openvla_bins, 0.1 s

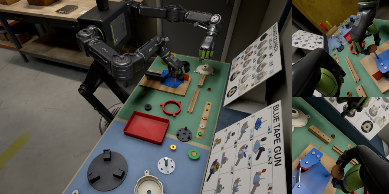R 172 -126 1107, 6 73 68, 91 23 -33, 33, tips 15 22 125, 23 70 125, 6 70 125, -10 42 56, -22 42 51. L 311 -203 1070, -5 85 52, 48 -44 76, 0, tips 21 -44 80, 17 -48 124, 6 -43 75, -10 -40 66, -22 -39 60. Base. Camera 799, -7 -71 -70

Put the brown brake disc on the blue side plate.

129 133 133 128 128 128 49 128 128 128 128 128 128 128 128 128 128 128 128 128 128 128 128 128 128 128 128 128 0 128 128 128 128 128 128 128 128 128 128 128 128 128 128 128 128 128 128
